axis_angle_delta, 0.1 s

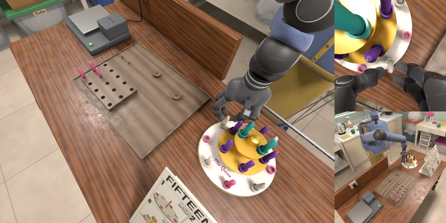R 577 54 97, 2 -4 -100, 58 -82 4, 19, tips 0 -23 176, 15 21 178, -15 17 177. Camera 898 178 594, -26 -43 -86, -85 52 0

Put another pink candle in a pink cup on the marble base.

position: 0.3 -0.4 2.3; rotation: -0.44 -0.46 -0.77 0.7; gripper: 2.3; thumb: 0.0 -0.2 0.0; index: 0.0 0.1 0.0; middle: 0.0 0.4 0.0
